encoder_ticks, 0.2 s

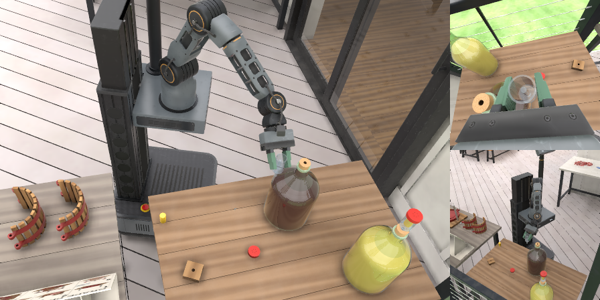R joints 40 17 106 -81 28 -81, 435 -423 1053, 24 -80 -55, -96 -30 1, 35. Torso joints 463. Base. Camera 231 -1204 2057, 2 63 -78, 99 7 9
2500,2247,3259,1126,2363,1131,35,463,0,0,2048

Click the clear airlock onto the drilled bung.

2445,2201,3264,1212,2364,1033,0,463,0,0,2048
